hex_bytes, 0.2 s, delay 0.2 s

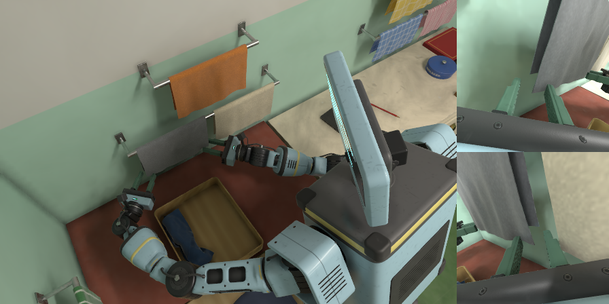R -114 1048 732, -96 0 27, 27 1 96, 35. L -334 1047 596, 21 -1 98, 98 0 -21, 39. Base. Camera 1220, -3 83 55, 100 3 0

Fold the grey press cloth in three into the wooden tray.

8007EB8037E47FE80ECDE8018148038007E67EEC73800800800
